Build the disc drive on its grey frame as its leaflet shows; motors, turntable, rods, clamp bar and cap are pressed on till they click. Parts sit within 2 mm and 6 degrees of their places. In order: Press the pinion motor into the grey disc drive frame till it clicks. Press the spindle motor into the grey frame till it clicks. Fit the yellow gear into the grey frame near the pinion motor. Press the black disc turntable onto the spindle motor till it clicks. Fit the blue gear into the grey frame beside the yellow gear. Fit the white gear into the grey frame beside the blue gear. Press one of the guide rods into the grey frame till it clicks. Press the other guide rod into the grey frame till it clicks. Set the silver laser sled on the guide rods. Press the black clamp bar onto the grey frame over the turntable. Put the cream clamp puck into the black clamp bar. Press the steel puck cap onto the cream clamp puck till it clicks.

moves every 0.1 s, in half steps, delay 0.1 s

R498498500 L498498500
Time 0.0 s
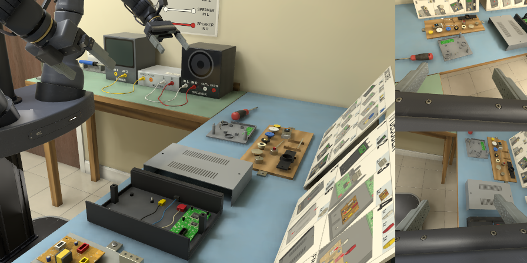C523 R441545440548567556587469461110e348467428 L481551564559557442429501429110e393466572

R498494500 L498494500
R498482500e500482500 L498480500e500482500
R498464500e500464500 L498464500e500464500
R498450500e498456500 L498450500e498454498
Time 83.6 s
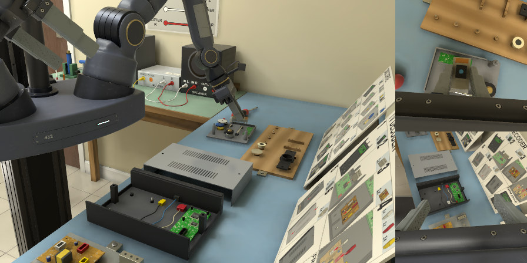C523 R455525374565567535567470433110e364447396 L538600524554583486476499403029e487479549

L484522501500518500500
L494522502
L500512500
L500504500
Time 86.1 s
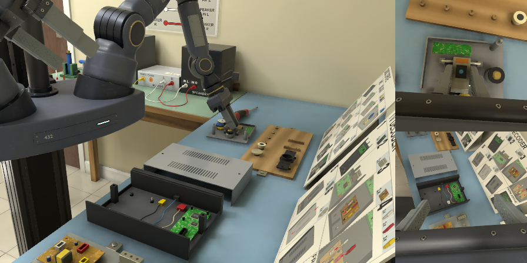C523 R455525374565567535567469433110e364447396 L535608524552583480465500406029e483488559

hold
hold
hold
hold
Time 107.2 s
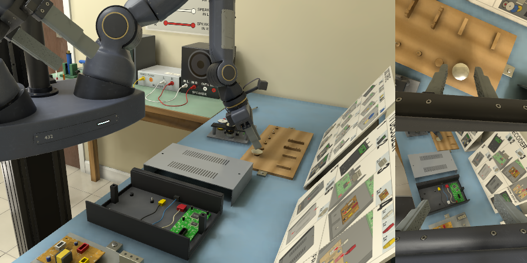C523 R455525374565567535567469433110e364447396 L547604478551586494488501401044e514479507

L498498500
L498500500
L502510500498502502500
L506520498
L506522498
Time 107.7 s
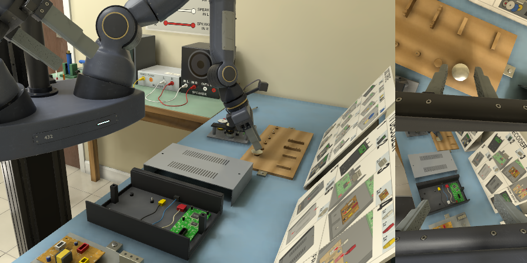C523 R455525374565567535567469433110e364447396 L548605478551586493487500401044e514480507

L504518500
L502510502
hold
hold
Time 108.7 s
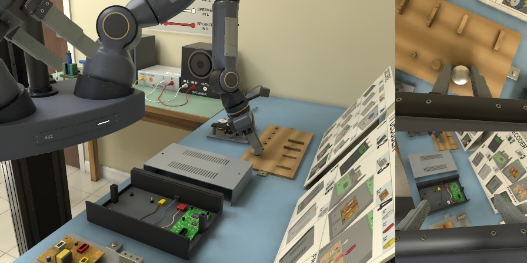C523 R455525374565567535567469433110e364447396 L549608478550586493487500401032e517484507

L498498500500500498490
L498500502500500500490
hold
hold
L498498500
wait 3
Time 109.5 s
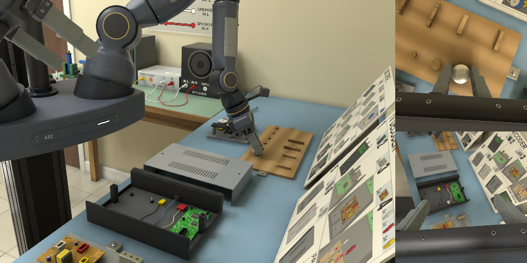C523 R455525374565567535567469433110e364447396 L549608478551586493487500401032e517484507

hold
L498480500
L498458502
L496444506e462444491
L491444515500498500500
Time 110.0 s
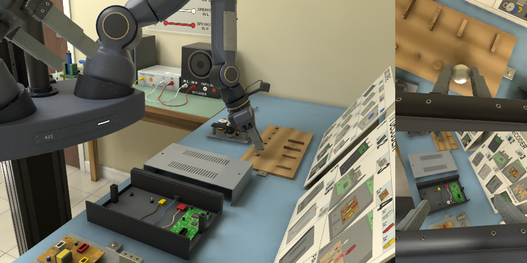C523 R455525374565567535567469433110e364447396 L549603478551586493487500401032e514480507

L480462537500492500500
L466484562500488500500
L454498583500486500500
L447500597500484500500
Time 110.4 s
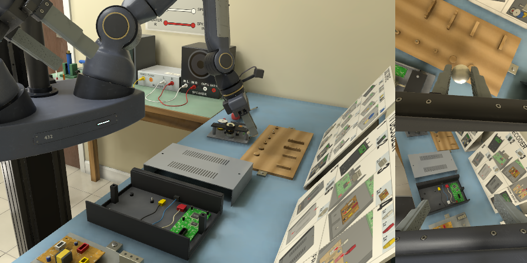C523 R455525373565567535567470433110e364447396 L544597487551586496493500400032e507472510

L450498595500482500500
L450500589500484500500
L461500568500488500500
L475500544500492500500
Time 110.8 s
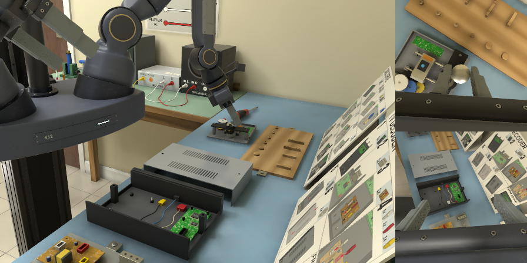C523 R455525374565567535567470433110e364447396 L533597506551586502505500400032e501471523

L489500521
hold
hold
L498498500
hold
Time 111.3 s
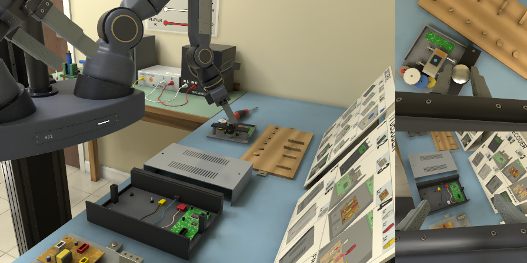C523 R455525374565567535567469433110e364447396 L531597510551586503507500400032e499470527

L496500500
L496504500
L496506500
L496504500502500498500
L498504500
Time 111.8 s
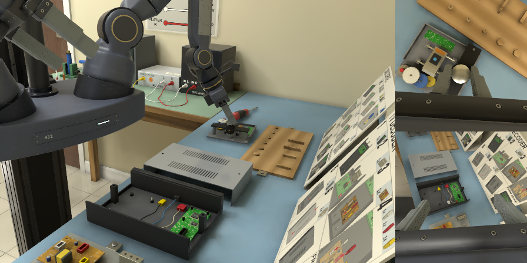C523 R455525374565567535567469433110e364447396 L531598510551586503507500400032e500471527

L498506500
L498508500
L498510500
L498512500
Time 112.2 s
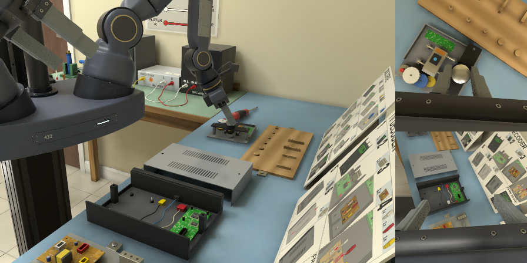C523 R455525374566567535567469433110e364447396 L531599510552585505507501400032e501472527

L498516500
L500518502
L500516502
L500516502
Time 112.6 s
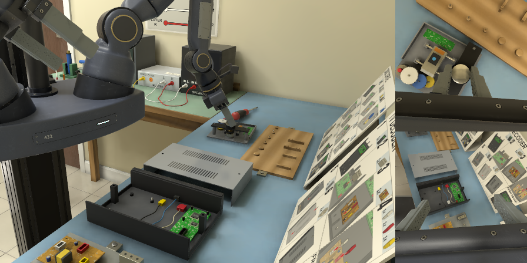C523 R455525373566567535567469433110e364447396 L531600510552585504507500400031e502474528

L500518502
L500500502500500502500
hold
hold
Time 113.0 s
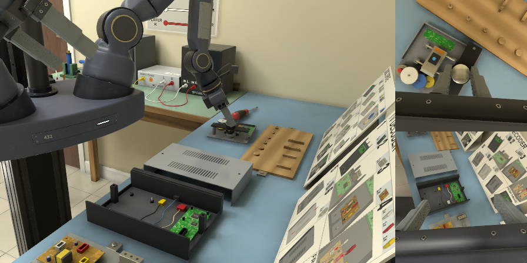C523 R455526374565567535567470432110e364447396 L531600510552585504507500400031e502474528

hold
L498500500
hold
L496500500500498500510
L496500500500498502507
hold
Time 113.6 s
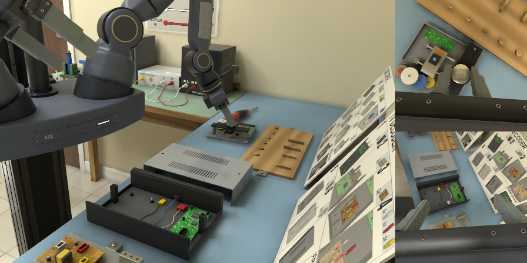C523 R455525374565567535567469433110e364447396 L531600510552585504508500400031e502474528

hold
hold
L500496502
L500492502
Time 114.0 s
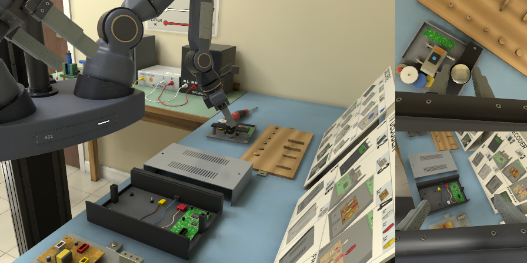C523 R455525374565567535567469433110e364447396 L531600510551586504508500400038e502474527

L500490500
L500490500
hold
hold
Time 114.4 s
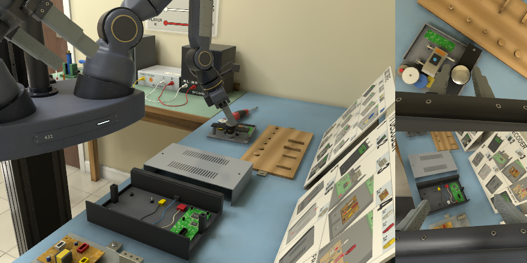C523 R455525374565567535567469433110e364447396 L531598510551586504508500400038e500472527

L498498500500500498484
hold
hold
hold
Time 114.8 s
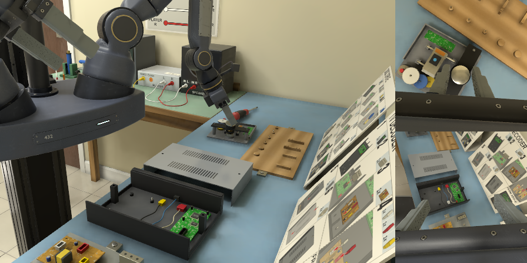C523 R455525374565567535567469433110e364447396 L531598510552586505508500400030e500472527

hold
L498500500
L498504500
L500506500
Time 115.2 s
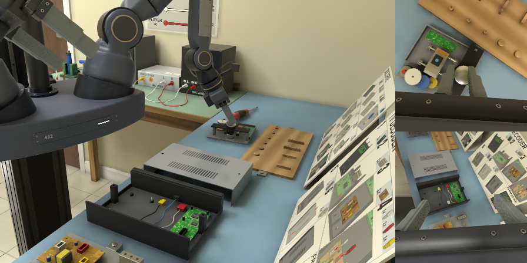C523 R455525374565567535567469433110e364447396 L531599510552586505508501400022e501472527

L500508500
L500510500
L500514500
L500516502500500502500
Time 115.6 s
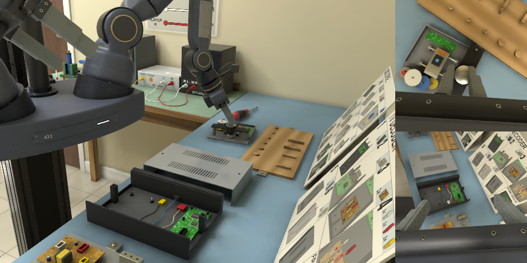C523 R455525374566567535567469433110e364447396 L531599510552585504508500400022e501473527

L500520502
L502524500
L502528500
L502532500
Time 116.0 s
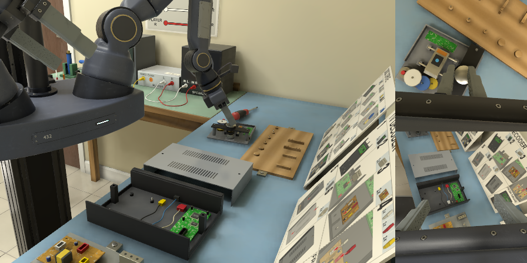C523 R455525373566567535567469433110e364447396 L531599510553585504508500400022e502474528

L502502502500500502500
hold
L502502500
hold
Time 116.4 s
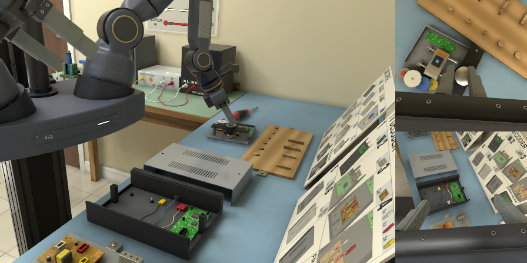C523 R455526374565567535567470432110e364447396 L532599510553585504508499400022e501474528

hold
hold
L496494498500500502500
L494482498500500502540
L486456495500500502540
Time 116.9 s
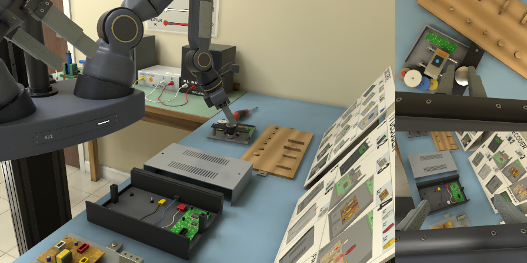C523 R455525374565567535567469433110e364447396 L531599510552585504508500400022e501473528

L478430493500500500540
L469410488500502500540
L465406486500502500540
L471426488500500500540
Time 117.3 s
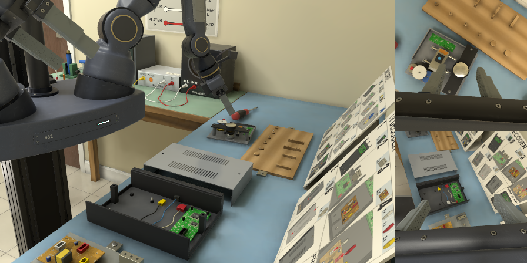C523 R455525374565567535567470433110e364447396 L528586509551586504508500400059e488460522

L482454493500500500540
L492476497500500500540
L496492500500500500537
hold
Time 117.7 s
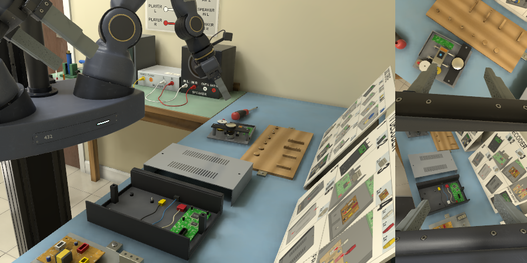C523 R455525373565567535567469433110e364447396 L524575507551586504507500400087e472450517

hold
hold
hold
hold
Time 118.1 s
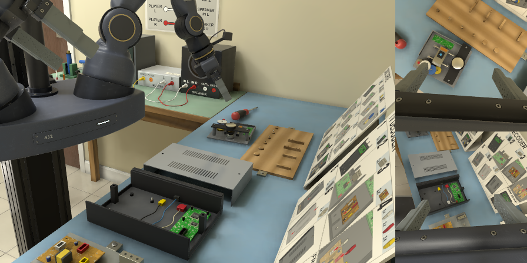C523 R455525374565567535567469433110e364447396 L523575507551586504507500400110e472450517

hold
hold
hold
hold
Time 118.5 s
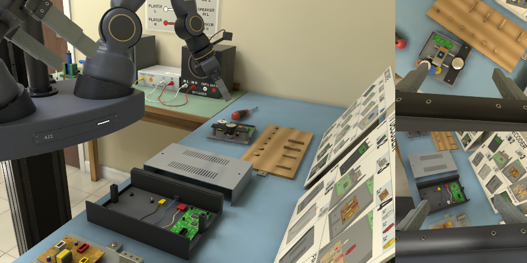C523 R455525374565567535567469433110e364447396 L524575507551586504507500400110e472450517

hold
hold
hold
hold
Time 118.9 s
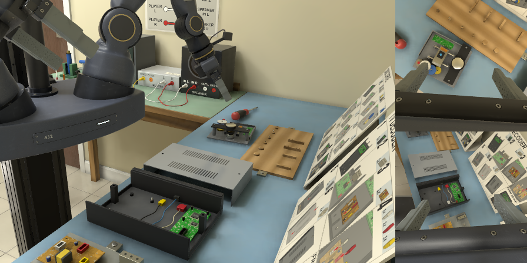C523 R455525374565567535567469433110e364447396 L524575507551586504507500400110e472450517

done
